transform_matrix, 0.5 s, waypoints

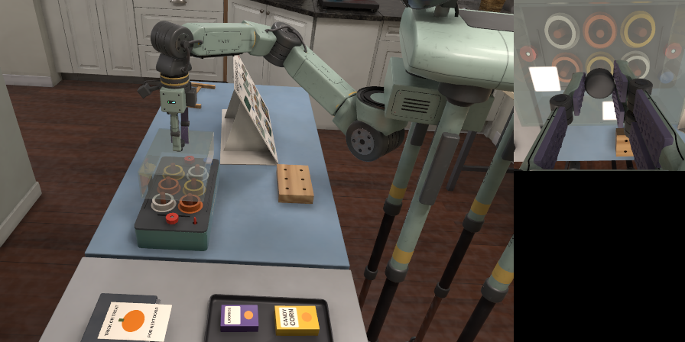R 699 149 218, 0 0 -100, 21 -98 0, 28. Base. Camera 326 943 710, 17 -81 -55, -97 -24 5
matrix: 0.979 0.205 0.003 0.699 0.205 -0.979 0.000 0.149 0.003 0.001 -1.000 0.218; gripper: 0.028
base: 0.000 0.000 0.000

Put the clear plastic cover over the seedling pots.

matrix: 0.977 0.214 0.004 0.699 0.214 -0.977 -0.001 0.148 0.004 0.002 -1.000 0.203; gripper: 0.021
